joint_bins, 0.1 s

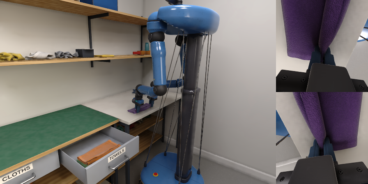R joints -28 -19 104 -4 -79 -57, 314 -107 819, 14 -1 -99, 99 -7 14, 13. L joints -26 -17 103 -3 -78 -68, 328 109 819, 14 -1 -99, -99 7 -14, 12. Torso joints 796. Base. Camera -557 1258 1383, 59 -77 -25, -79 -61 1

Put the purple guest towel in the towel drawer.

130 130 131 128 124 125 19 130 130 130 128 123 126 19 128 128 128 128
